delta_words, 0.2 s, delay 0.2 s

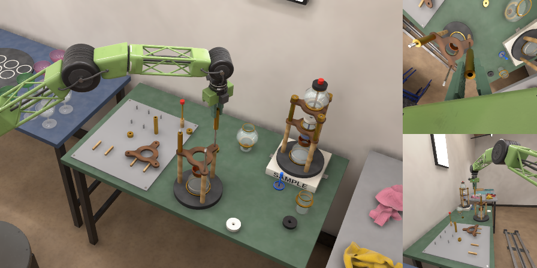R 100 1185 1333, 1 100 1, 79 -2 61, 19. Base. Camera 1556, 2 69 72, 100 -4 0

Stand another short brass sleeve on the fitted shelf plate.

R right 2 down 57 away 1 tipnear 1 tipleft 1 close 8 B500500500
